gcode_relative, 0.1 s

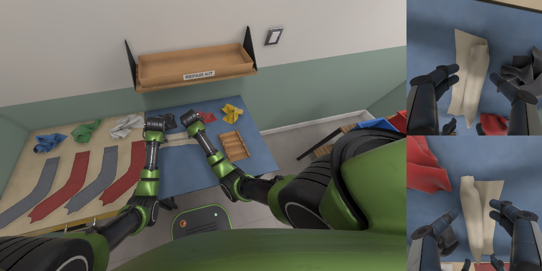R 607 -56 845, 6 0 -100, -100 3 -6, 54, tips 0 -36 145, 12 35 147, -12 35 146. L 608 107 846, 5 0 -100, 100 4 5, 55, tips 0 37 145, 12 -35 146, -12 -35 147. Base. Camera 101 -16 1604, 51 -12 -85, -23 -97 0

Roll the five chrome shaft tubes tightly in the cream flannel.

T1 G91 G1 X-2.4 Y5.0 Z0.0 A-0.1 B-1.4 C0.3 S54.7
T2 G91 G1 X-1.5 Y-5.0 Z-0.9 A0.0 B-1.5 C-0.3 S55.3
